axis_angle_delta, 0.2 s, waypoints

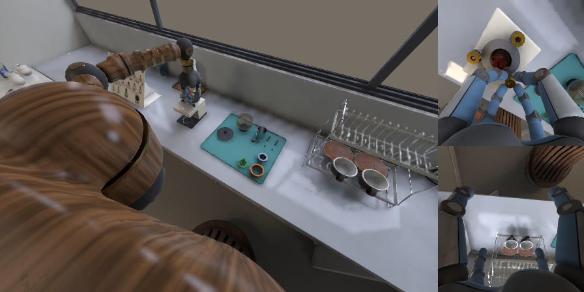R 365 -469 1303, 0 0 -100, 61 79 0, 195, tips 0 -110 179, 109 0 179, 0 109 179, -109 0 179. L 629 618 1072, 0 1 -100, 100 -4 0, 26, tips 0 22 179, 23 1 179, 1 -24 179, -22 0 179. Base. Camera 93 42 1655, 47 33 -82, 57 -82 0

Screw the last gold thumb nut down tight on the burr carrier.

right position: 0.0 0.0 0.0; middle: 0.0 0.0 0.0; ring: 0.0 0.0 0.0
left position: 0.0 0.0 0.0; rotation: 0.07 -0.32 0.95 0.2; gripper: 3.0; thumb: 0.0 0.2 0.0; index: 0.3 0.0 0.0; middle: 0.1 -0.2 0.0; ring: -0.2 0.0 0.0
base: 0.0 0.0 0.0
